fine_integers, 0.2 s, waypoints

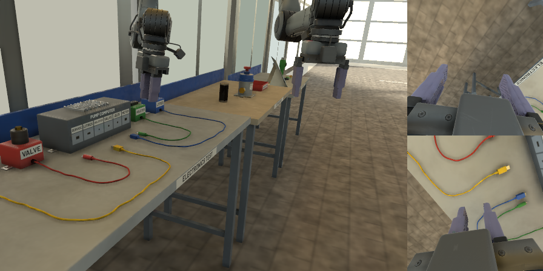R 465 -211 196, 2 -11 -99, -70 -71 6, 30. L 607 231 257, 0 0 -100, 0 -100 0, 94. Base. Camera 1411 -63 404, -95 2 -32, 0 100 5
46544,-21111,19612,28204,-11589,906,3035,60733,23068,25680,31414,1,-7,9400,0,0,0

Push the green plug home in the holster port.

44210,-21885,18508,27026,-13685,1116,3035,60743,23067,25673,31419,1,2,9400,4,0,0
